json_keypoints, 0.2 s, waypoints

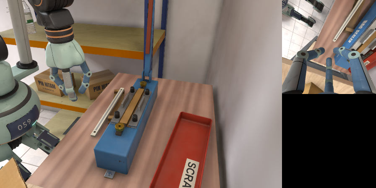R 359 -47 169, 0 3 -100, 100 6 0, 27, tips 0 -22 147, 19 11 147, -19 11 147. Base. Camera 684 -409 453, -28 79 -54, 94 33 1
{"arm": {"points": [359.3, -50.1, 288.8, 335.1, -47.9, 168.9, 382.4, -45.2, 168.8], "thumb": [0.0, -21.7, 146.6], "index": [18.6, 11.1, 146.7], "middle": [-18.6, 11.0, 146.7]}, "base": [0.0, 0.0, 0.000]}

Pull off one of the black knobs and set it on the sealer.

{"arm": {"points": [359.9, -50.3, 288.5, 335.5, -48.2, 168.7, 382.9, -45.4, 168.5], "thumb": [0.0, -21.8, 146.7], "index": [18.9, 11.3, 146.9], "middle": [-18.9, 11.3, 146.9]}, "base": [42.6, 30.0, 0.002]}
